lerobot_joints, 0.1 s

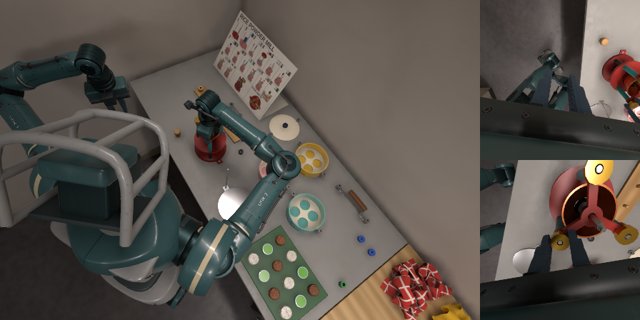R joints 89 13 -83 94 -90 97 164, 423 12 187, 0 0 -100, 99 13 0, 26. L joints 119 72 -86 128 117 -108 -74, 301 281 311, 0 0 -100, 71 -70 0, 25. Torso joints 385. Base. Camera 9 -249 1020, 42 13 -90, 46 -88 9
{"right_j1.pos": 89.2, "right_j2.pos": 12.9, "right_j3.pos": -82.9, "right_j4.pos": 93.9, "right_j5.pos": -90.2, "right_j6.pos": 96.9, "right_j7.pos": 163.5, "right_grip.pos": 24, "left_j1.pos": 118.5, "left_j2.pos": 72.4, "left_j3.pos": -85.7, "left_j4.pos": 128.4, "left_j5.pos": 117.2, "left_j6.pos": -108.5, "left_j7.pos": -73.7, "left_grip.pos": 23, "t1.pos": 385.3, "forward.pos": 0.0, "left.pos": 0.0, "turn_left.pos": 0.0}

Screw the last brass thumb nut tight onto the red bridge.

{"right_j1.pos": 89.2, "right_j2.pos": 13.1, "right_j3.pos": -82.9, "right_j4.pos": 94.1, "right_j5.pos": -90.2, "right_j6.pos": 97.0, "right_j7.pos": 157.0, "right_grip.pos": 38, "left_j1.pos": 118.5, "left_j2.pos": 72.4, "left_j3.pos": -85.7, "left_j4.pos": 128.4, "left_j5.pos": 117.2, "left_j6.pos": -108.5, "left_j7.pos": -73.7, "left_grip.pos": 23, "t1.pos": 385.3, "forward.pos": 0.0, "left.pos": 0.0, "turn_left.pos": 0.0}
